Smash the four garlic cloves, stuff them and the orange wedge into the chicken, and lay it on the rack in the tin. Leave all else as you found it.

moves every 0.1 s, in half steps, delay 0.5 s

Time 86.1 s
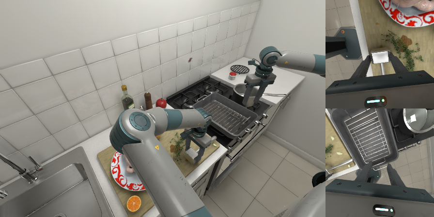C542 R616642410500600499599500513057e694587380 L531683356494600495439500579070e475578312

hold
hold
L499480498
L499460498502500499500
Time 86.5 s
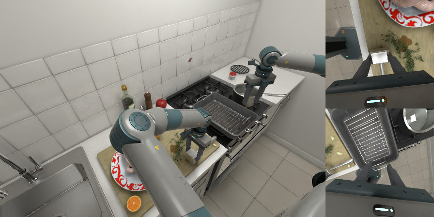C542 R616642410500600499599500513057e694587380 L531683356494600495439500579062e475578312

L500438500503500498500
L499424498504500495500
L502408499504500495500e490460466
L502394499505502493500e492454461
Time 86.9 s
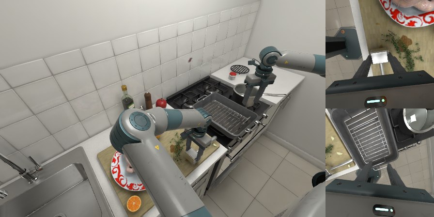C542 R616642410500600499599500513057e694587380 L531683356494600495438500579062e475578312

L511382503505510493500
L520382507505518493500
L533400514504530495500
L540428519503538496500
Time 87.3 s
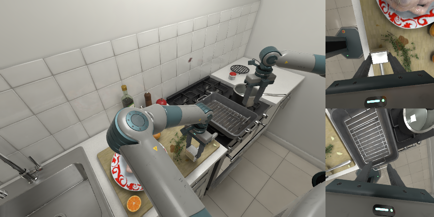C542 R616642410500600499599500513057e694587380 L531673357496600497439500579062e473572307

L544452521502544499500
L544466521502544499500
L544470521502544499500e535504531
L546472520502544499500e535504531
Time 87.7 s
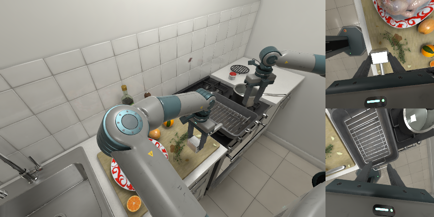C542 R616642410500600500599500513057e694587380 L533652358500600500445500583062e474564302

L545472519500544500500e536506532
L546472520500544500500e536510532
L544472521500544500500e536512532
L544472521501544497500e535512531
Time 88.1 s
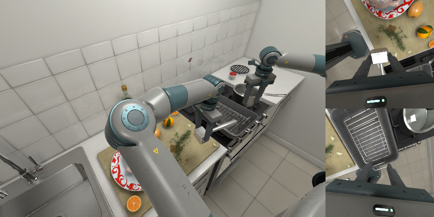C542 R616642410500600499599500513057e694587380 L541644362500600500469500595062e479564306

L545472519501544497500e537510530
L545472519502544499500
L545472519502544499500
L543474520502542499500
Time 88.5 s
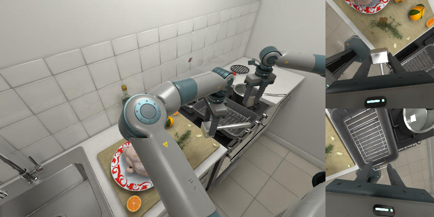C542 R616642410500600500599500513057e694587380 L550639366500600500497500600062e486565311

L537476518500538500500
L533480514500534500500
L526482510502528499500
L520484507502520499500
